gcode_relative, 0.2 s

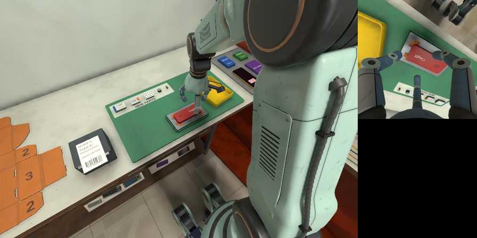R 393 -127 878, 0 0 -100, 0 100 0, 73, tips 0 -45 146, 38 22 146, -38 22 147. Base. Camera 46 171 1384, 50 -32 -81, -53 -84 0

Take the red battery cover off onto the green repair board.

G91 G1 X0.5 Y0.8 Z-4.1
